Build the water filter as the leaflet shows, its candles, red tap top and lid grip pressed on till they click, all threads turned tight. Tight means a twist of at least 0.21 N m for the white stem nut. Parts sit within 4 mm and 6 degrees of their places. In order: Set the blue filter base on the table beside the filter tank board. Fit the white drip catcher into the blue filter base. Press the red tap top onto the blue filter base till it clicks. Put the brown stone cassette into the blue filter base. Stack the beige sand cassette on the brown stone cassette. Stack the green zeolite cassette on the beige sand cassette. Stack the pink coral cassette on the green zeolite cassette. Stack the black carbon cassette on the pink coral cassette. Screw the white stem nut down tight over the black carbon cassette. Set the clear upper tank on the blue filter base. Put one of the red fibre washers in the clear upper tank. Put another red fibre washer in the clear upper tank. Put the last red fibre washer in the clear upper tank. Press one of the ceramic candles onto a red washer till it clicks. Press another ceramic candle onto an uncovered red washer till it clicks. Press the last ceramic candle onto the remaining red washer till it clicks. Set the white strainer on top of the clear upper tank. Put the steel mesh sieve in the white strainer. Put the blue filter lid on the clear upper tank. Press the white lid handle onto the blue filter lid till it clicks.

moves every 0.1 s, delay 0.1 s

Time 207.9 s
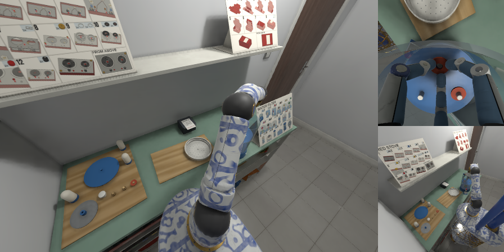C543 R569640393471596500550515585021t500481646i515509645m484510645e539557331

R500507500
hold
hold
hold
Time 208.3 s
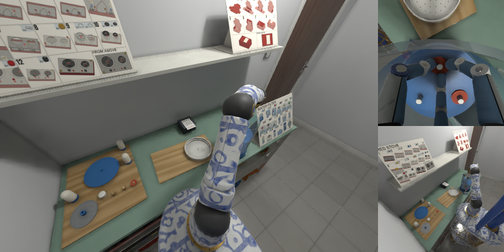C543 R569642393471596500550515585021t500481646i515509645m484510645e539558332

Rt500502499i497498499m503498499
Rt500497500i502501500m499500500
Rt500492501i507504502m494503502
Rt500491501i509505502m492504502
hold
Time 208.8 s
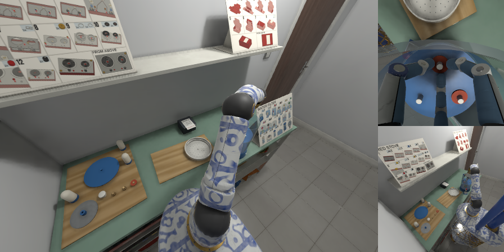C543 R569642393471596500550515585028t500477646i518510645m481511646e539558332

R500500500
hold
hold
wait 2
R506487499t500499500i501501500m499501500
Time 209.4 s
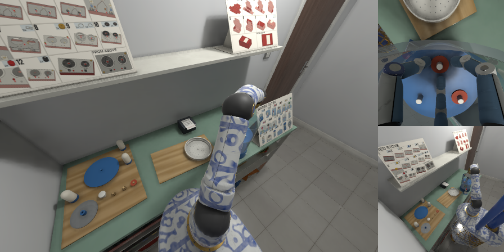C543 R569642393471596500550515585039t500472646i524514647m476514647e539558332

R510473497
R506461496500499500500t500499500
R499453497
R490450495501498500500
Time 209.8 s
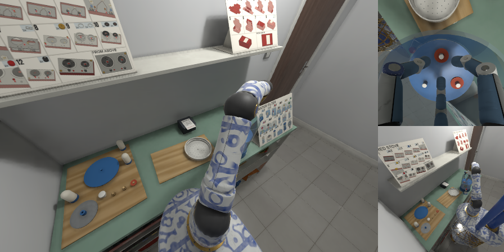C543 R572626392471596501549514586041t500471646i525514647m475515647e539555328

R482453492501496499500
R469465487501494498500
R458479483501492498500
R453492480502491498500
